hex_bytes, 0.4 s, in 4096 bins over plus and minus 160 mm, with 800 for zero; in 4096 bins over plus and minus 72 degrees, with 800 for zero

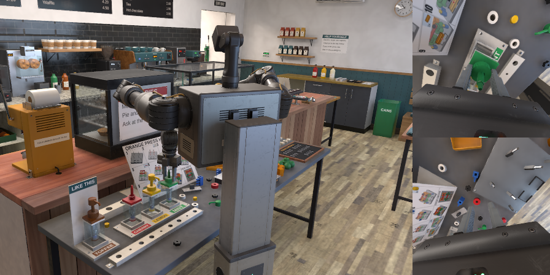R 123 584 1917, -1 100 0, 100 1 6, 32. L -159 694 1576, 0 100 0, 91 0 -42, 41. Base. Camera 856, 1 29 96, 100 -3 0

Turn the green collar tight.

800800800800800800B548068078028117FAD42A7F800800800
